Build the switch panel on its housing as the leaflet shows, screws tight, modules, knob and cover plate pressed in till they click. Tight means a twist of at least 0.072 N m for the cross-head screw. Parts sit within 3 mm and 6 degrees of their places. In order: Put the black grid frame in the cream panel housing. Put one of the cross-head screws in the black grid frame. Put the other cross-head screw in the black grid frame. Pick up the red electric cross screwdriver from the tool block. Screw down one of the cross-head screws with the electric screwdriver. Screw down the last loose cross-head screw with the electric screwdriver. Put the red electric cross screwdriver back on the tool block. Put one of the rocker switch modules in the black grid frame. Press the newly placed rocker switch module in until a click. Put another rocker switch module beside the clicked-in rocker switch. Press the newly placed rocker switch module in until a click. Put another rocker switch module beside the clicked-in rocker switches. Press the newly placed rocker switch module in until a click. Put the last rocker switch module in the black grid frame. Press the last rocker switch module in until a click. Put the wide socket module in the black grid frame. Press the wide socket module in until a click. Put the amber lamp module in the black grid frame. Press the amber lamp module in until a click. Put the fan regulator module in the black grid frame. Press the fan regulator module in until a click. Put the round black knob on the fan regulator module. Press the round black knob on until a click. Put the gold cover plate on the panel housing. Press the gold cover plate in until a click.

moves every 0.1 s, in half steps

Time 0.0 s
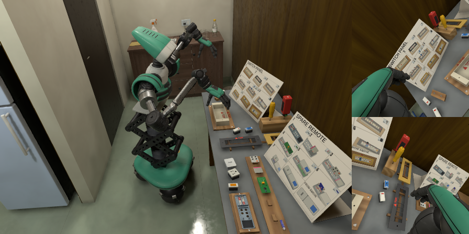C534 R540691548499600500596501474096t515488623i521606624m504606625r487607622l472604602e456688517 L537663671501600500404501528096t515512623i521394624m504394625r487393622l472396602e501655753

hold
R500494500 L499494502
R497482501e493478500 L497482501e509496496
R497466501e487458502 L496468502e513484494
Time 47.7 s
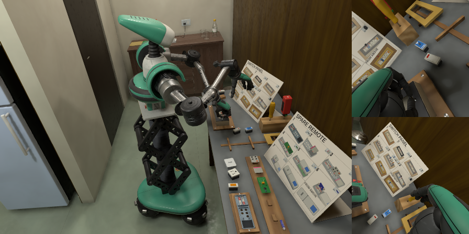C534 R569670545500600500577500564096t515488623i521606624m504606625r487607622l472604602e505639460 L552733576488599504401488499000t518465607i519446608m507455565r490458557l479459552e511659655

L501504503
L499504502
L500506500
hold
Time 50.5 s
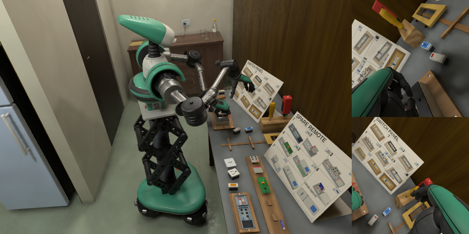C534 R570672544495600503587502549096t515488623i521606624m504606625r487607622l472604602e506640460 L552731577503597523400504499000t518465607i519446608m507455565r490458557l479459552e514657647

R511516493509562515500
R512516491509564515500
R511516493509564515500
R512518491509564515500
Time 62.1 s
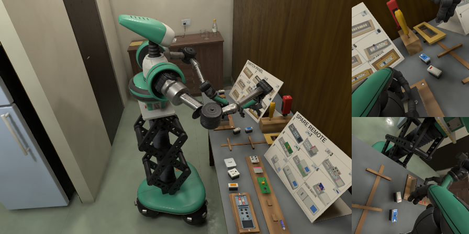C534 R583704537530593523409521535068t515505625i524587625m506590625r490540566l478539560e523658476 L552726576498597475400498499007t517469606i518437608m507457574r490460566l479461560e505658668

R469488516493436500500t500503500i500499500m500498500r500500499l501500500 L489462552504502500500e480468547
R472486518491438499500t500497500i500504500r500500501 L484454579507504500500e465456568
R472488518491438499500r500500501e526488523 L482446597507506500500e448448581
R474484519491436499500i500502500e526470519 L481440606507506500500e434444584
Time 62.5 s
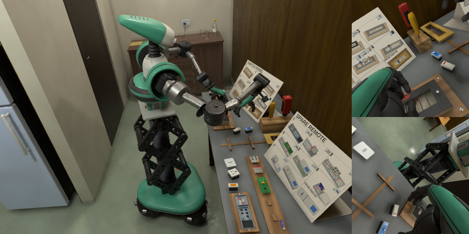C534 R577702541519594529403522490067t515506625i523588625m506588625r490540566l479539560e528658481 L549717593498598480400499502007t517469606i518437608m507457574r490460566l479461560e499650681

R477486519491436499500e526458519 L480438608507508500500e424444580
R484486518491436499500e528456522 L479440607509508501500e414448574
R491486515491436499500e527454524 L479438607510506499500e405454566
R497486517493434500500e527454529 L479438609510506499500e396460558
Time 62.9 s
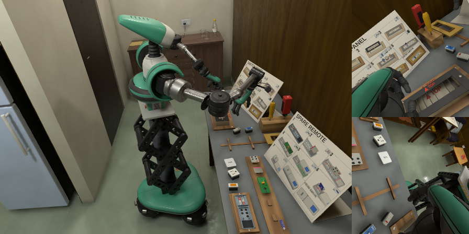C534 R573699544505595529418521447067t515506625i523588625m506588625r490540566l479539560e534649485 L544704615499599486400500506007t517469606i518437608m507457574r490460566l479461560e481639696

R503486518494434499500e524452529 L479438609509508501500
R510484518492434497500e526446535 L480438608509508501500
R516486517492436497500e523444538 L480440608507506500500
R523486516491436499500e521444541 L479440609507506500500
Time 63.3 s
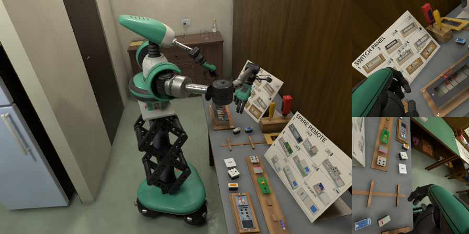C534 R575696547493597525451518415067t515506625i523588625m506588625r490540566l479539560e539639492 L540692638499600492401500511007t517469606i518437608m507457574r490460566l479461560e458634705

R529486518491436499500e518440544 L480438608510506499500
R534488517492436497500e515438544 L480444605509508501500
R542484516492438497500e509438543 L483444600507506500500e452506501
R546486512492440497500e506456539 L486454583507504500500
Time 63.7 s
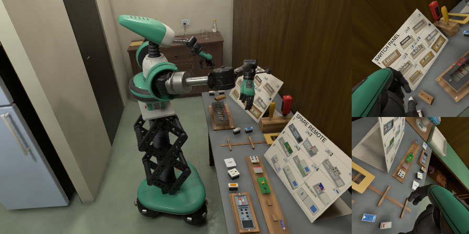C534 R583694550485598514494513401067t515506625i523588625m506588625r490540566l479539560e542626502 L537680659500600498401500515007t517469606i518437608m507457574r490460566l479461560e440636706

R551486513494440499500 L488466561506504499500
R557488514494440499500 L493482534
R562488515494442499500 L499492513
R565488512495444497500
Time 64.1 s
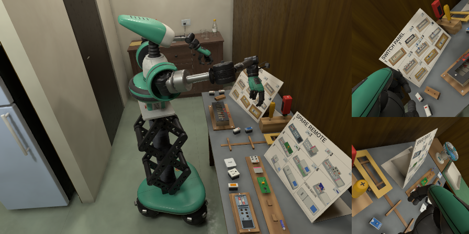C534 R595691553482598503535509407067t515506625i523588625m506588625r490540566l479539560e543623508 L536677666500600500401500517007t517469606i518437608m507457574r490460566l479461560e434637706

R568488512495444497500
R570490513493444496500
R571490511492446497500
R571490511495446497500
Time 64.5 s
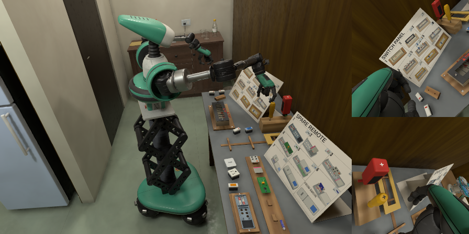C534 R609689554484598491568505427067t515506625i523588625m506588625r490540566l479539560e544622513 L536677666500600500401500516007t517469606i518437608m507457574r490460566l479461560e434637706

R571490511495446497500
R571490511495444497500
R571490511495444497500
R570490513497446498500
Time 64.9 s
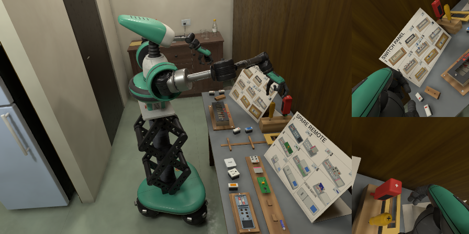C534 R624687556490598482591502459067t515506625i523588625m506588625r490540566l479539560e545623516 L536677666500600500401500516007t517469606i518437608m507457574r490460566l479461560e434637706

R570490513497446498500
R568492512497448498500
R563496508497450498500
R548508506497462498500
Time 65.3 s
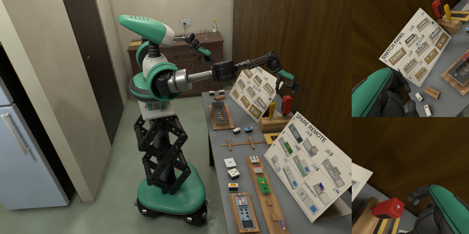C534 R638685558497597476600501493067t515506625i523588625m506588625r490540566l479539560e546626520 L536677666500600500401500516007t517469606i518437608m507457574r490460566l479461560e434637706

R530520505499476497500
R514520504501488498500
hold
hold
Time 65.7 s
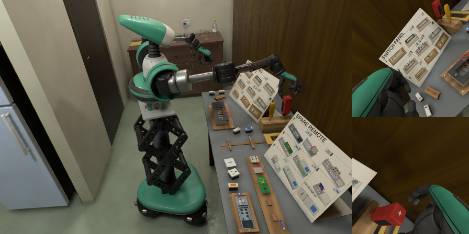C534 R641688559500597475600500501067t515506625i523588625m506588625r490540566l479539560e546629521 L536677666500600500401500516007t517469606i518437608m507457574r490460566l479461560e434637706

hold
R504514505501502498500
R508530510
R506546509498502499500
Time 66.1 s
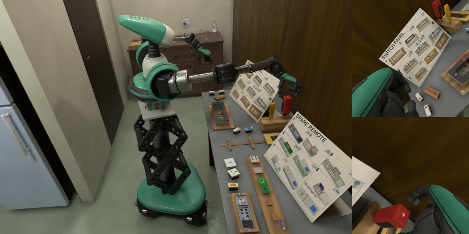C534 R641692560500597476600500500067t515506625i523588625m506588625r490540566l479539560e547630523 L536677666500600500401500516007t517469606i518437608m507457574r490460566l479461560e434637706

R504552505t500501500i500498500m500497500
R502548501t500503500i500495500m500495500
R502538501m500495500
R500522500t500503500i500495500m500495500
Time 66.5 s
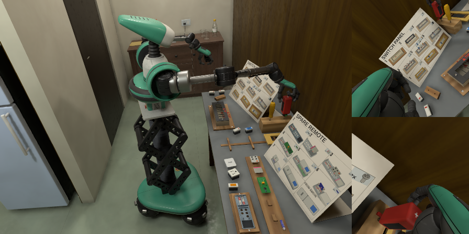C534 R642701560500597475600500500060t515508625i523584625m506583625r490540566l479539560e547635526 L536677666500600500401500516007t517469606i518437608m507457574r490460566l479461560e434637706

Rt500503500i500495500m500495500
Rt500503500i500495500m500495500
Rt500503500i500495500m500495500
Rt500503500i500495500m500495500
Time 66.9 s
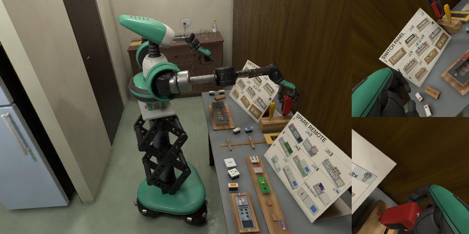C534 R642701560501597475600499500050t515512625i523577625m506577625r490540566l479539560e547636526 L536677666500600500401500516007t517469606i518437608m507457574r490460566l479461560e434637706

Rt500504500i500495500m500495500
Rt500504500i500495500m500495500
Rt500504500i500495500m500495500
Rt500505500i500495500m501500500
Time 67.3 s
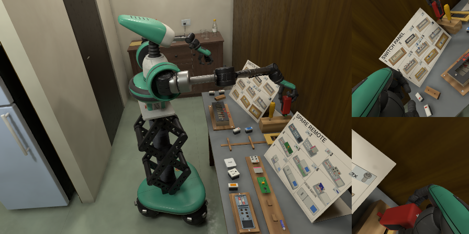C534 R642701560501597475600499500040t515516625i523571626m506571626r490540566l479539560e547636526 L536677666500600500401500516007t517469606i518437608m507457574r490460566l479461560e434637706

Rt500505500i500495500m500502500
Rt500507499i500497499m500496499
Rt501520496i499490498m499489497r500500497l500500498
Rt502532490i498484495m499484494
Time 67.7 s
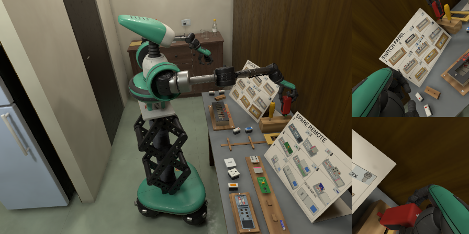C534 R642701560501597475600499500037t515518625i524570626m506571625r490540565l479539559e547636526 L536677666500600500401500516007t517469606i518437608m507457574r490460566l479461560e434637706

Rt503534489i498482495m499484494r500500497l500500497
Rt503535489i498480494m500482494r500500497
Rr500500497l501500498
Rr500500497l501501498
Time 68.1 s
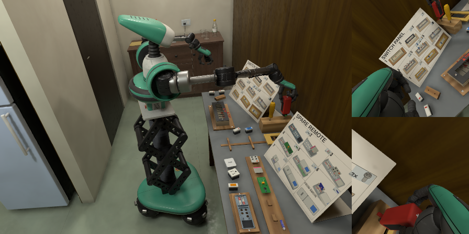C534 R642701560501597475600499500036t515519625i524569625m507570625r491540561l479540555e547636526 L536677666500600500401500516007t517469606i518437608m507457574r490460566l479461560e434637706

Rr500500497l500501498
L498500499500502500500
R500494500i497482494r500501497l500500498 L500500500500512500500
R500486500 L500498500500524500500
R500472500l500501498 L500498500500536500500
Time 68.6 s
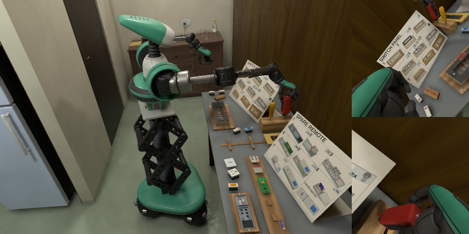C534 R642701560500597475600500500036t515519625i523569625m507570625r491540557l479540553e547635526 L536677666500600500403500524007t517469606i518437608m507457574r490460566l479461560e434637706

R497460501 L498498499500544500500
R497446501r499501499l500501499 L498500499498546499500
R497436501 L497500501498544499500
R497426501 L499500502500536500500
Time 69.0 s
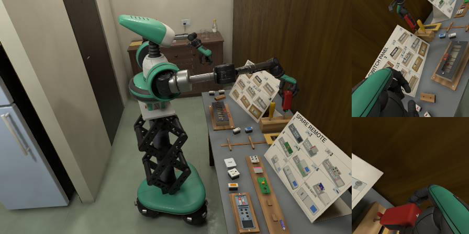C534 R642691560501597475600499500036t515519625i523569625m507570625r490541556l478542551e547631525 L536677665500600499415500553007t517469606i518437608m507457574r490460566l479461560e436636706

R496422500t504536488r500502499l500500499 L500498500500528500500
R491422504 L500498500500516500500
R481428512502498501500
R453446534500492500500
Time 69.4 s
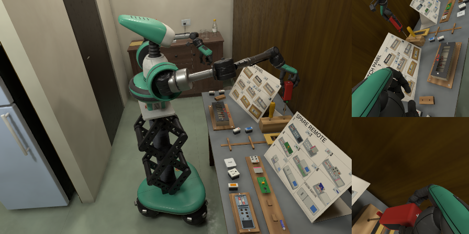C534 R640676561501597475600499500036t516519625i523570625m507570625r490543555l478542551e546624523 L536677666500600500423500564007t517469606i518437608m507457574r490460566l479461560e438636706

R426464555500486500500
R406482569500484500500
R402492571500484500500t502535488
R400498574499484502500 L498500499
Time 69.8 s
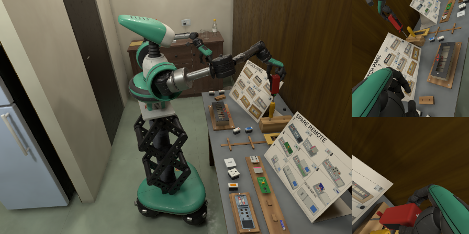C534 R623672574504597476599498511036t516519625i523570625m507570625r490543555l478542551e543618516 L536677666500600500423500564007t517469606i518437608m507457574r490460566l479461560e438636706

R400498574501484503500
R399500576501484503500
R399498576500484500500
R399500576500482500500
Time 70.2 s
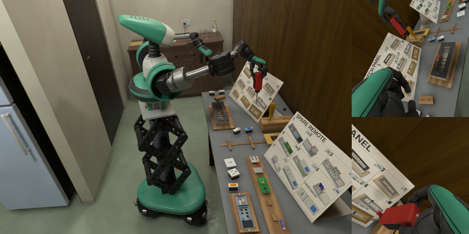C534 R603672589507597476597499522036t516519624i523570625m507570625r490543555l478542551e542614516 L536677666500600500423500564007t517469606i518437608m507457574r490460566l479461560e438636706

R400498574501482503500
R400498574501484503500e496480533
R400500574500484500500
R400500574500484500500
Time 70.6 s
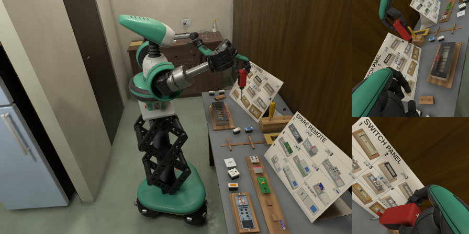C534 R583672604510597477594499534036t516519624i523570625m507570625r490543555l478542551e542611522 L536677666500600500423500564007t517469606i518437608m507457574r490460566l479461560e438636706

R400498574500484500500
R400498574500484500500t501535489
R401502573500482500500
R408510568502484501500
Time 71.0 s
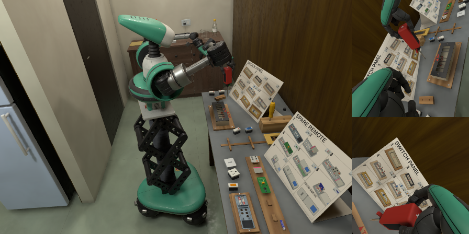C534 R562672619513597479589498545036t516519624i523570625m507570625r490543555l478542551e540608534 L536677666500600500423500564007t517469606i518437608m507457574r490460566l479461560e438636706

R419524558501486503500
R448540538
R477546519500496500500
R495534504
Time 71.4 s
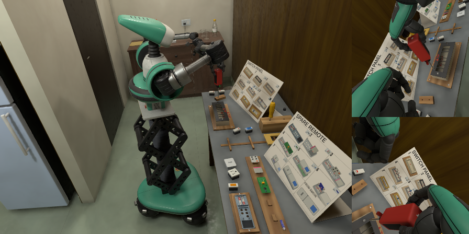C534 R551679628513597480586499550036t516519624i523570625m507570626r490543555l478542551e540611543 L536677666500600500423500564007t517469606i518437608m507457574r490460566l479461560e438636706

hold
hold
hold
hold
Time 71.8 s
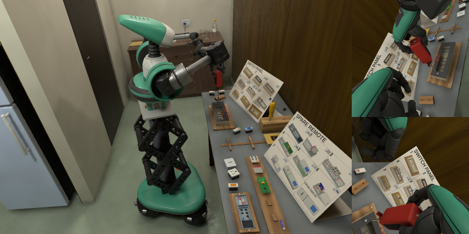C534 R551681628513597480586499551036t516519624i523569625m507570626r490543555l478542551e540612543 L536677666500600500423500564007t517469606i518437608m507457574r490460566l479461560e438636706

hold
R501506503499500502500
R502516508498500503500
R501522510497500505500
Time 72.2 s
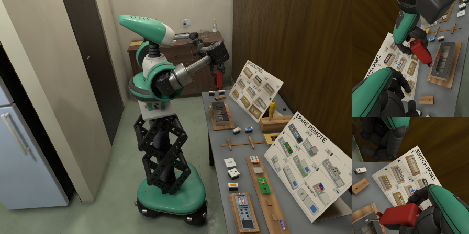C534 R551683629512597479586500551036t516519624i523569625m507570626r490543555l478542551e540613544 L536677666500600500423500564007t517469606i518437608m507457574r490460566l479461560e438636706

R500518512497500505500
R499510506
R499502502
hold
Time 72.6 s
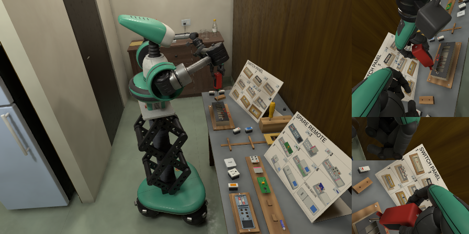C534 R551686630510597478586503551036t516519624i523570625m507570626r490543555l478542551e540614546 L536677666500600500423500564007t517469606i518437608m507457574r490460566l479461560e438636706

hold
hold
R501498498
hold
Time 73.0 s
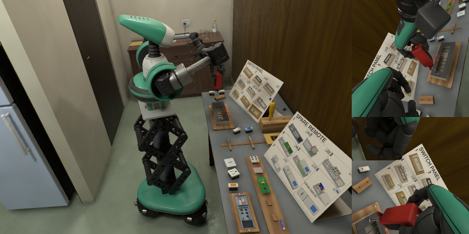C534 R551686630510597478586503551036t516519624i523570625m507570626r490543555l478542551e540614546 L536677666500600500423500564007t517469606i518437608m507457574r490460566l479461560e438636706

R500502496
R499504497
R498504499
R500504500
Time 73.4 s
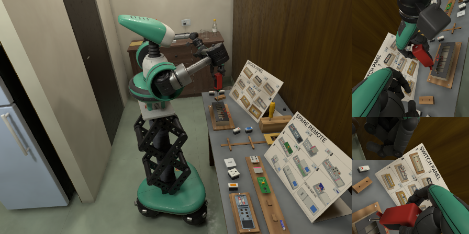C534 R551687630510597478586503551036t516519624i523570625m507570626r490543555l478542551e540615546 L536677666500600500423500564007t517469606i518437608m507457574r490460566l479461560e438636706

R500502500
hold
Ri499482495m499482493
hold
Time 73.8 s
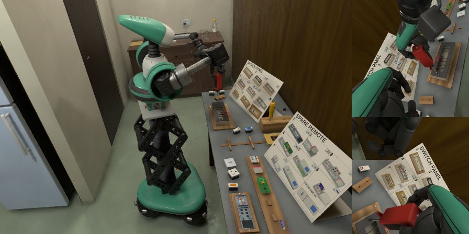C534 R551687630510597478586503551036t515519624i524569625m507570625r490543555l478542551e540615546 L536677666500600500423500564007t517469606i518437608m507457574r490460566l479461560e438636706

Rt503540486i498479494m499479491
R498502499t503544482i497477492m499477489
R498504499t504545481
R500506500t504546481
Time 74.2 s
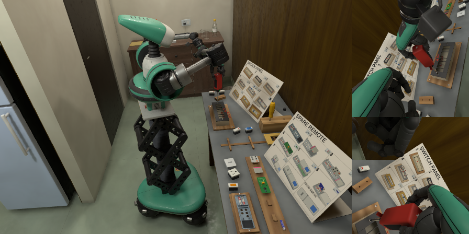C534 R551687630510597478586502551035t515519624i524569625m508569625r490543555l478542551e540615546 L536677666500600500423500564007t517469606i518437608m507457574r490460566l479461560e438636706

R500508500i497477492
hold
hold
R499508497
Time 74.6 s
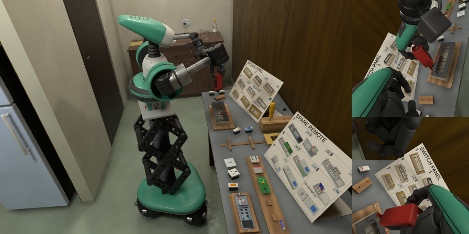C534 R551688630511597478586502551035t513519624i526568625m508570625r490543555l478542551e540615546 L535677666500600500423500564007t517469606i518437608m507457574r490460566l479461560e438636706

Rt508546481m497476490
hold
hold
hold
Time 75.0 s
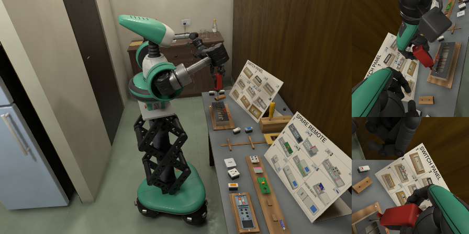C534 R551688630511597478586502551035t513519624i525568625m506570625r490543555l478542551e540615546 L535677665500600500423500564007t517469606i518437608m507457574r490460566l479461560e438636706

hold
Rt509546481
R501508498
hold
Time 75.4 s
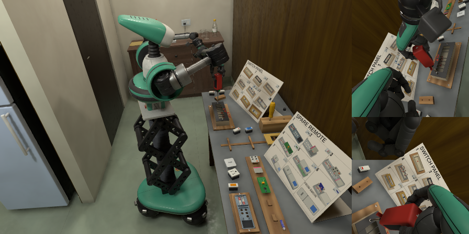C534 R551688630510597478586502551035t515518625i525568625m506569625r490543555l478542551e540615546 L535677665500600500423500564007t517469606i518437608m507457574r490460566l479461560e438636706

hold
hold
hold
hold
